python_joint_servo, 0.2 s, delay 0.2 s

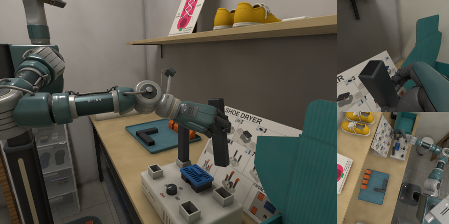R joints 126 113 -124 101 37 -34 95, 474 -620 280, 74 11 -67, 33 -92 21, 33, tips 15 21 125, 23 69 126, 7 69 126, -10 43 56, -22 42 51. Torso joints 751. Base. Camera 93 -1032 497, 45 84 -30, 88 -48 -1
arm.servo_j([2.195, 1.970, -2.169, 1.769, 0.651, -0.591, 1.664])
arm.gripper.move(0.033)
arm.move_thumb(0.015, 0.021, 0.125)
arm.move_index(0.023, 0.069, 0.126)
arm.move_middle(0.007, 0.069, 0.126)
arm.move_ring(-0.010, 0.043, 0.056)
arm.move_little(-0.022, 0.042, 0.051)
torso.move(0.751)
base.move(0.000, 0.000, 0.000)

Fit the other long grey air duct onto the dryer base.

arm.servo_j([2.311, 1.986, -2.273, 1.693, 0.584, -0.728, 1.904])
arm.gripper.move(0.019)
arm.move_thumb(0.016, 0.033, 0.122)
arm.move_index(0.022, 0.063, 0.125)
arm.move_middle(0.007, 0.066, 0.125)
arm.move_ring(-0.010, 0.044, 0.056)
arm.move_little(-0.021, 0.042, 0.051)
